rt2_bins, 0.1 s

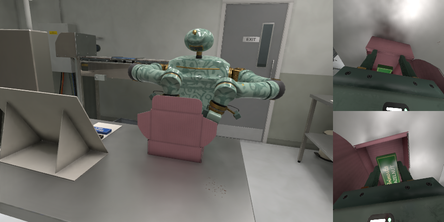R 565 -43 90, -1 0 -100, -100 -2 1, 49. L 562 101 79, 1 -30 -95, 100 2 0, 62. Base. Camera 1331 143 400, -93 -24 -28, -27 96 4

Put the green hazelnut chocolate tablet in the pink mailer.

0 128 130 115 128 128 128 164 128 128 128 128 128 128 111 128 128 128
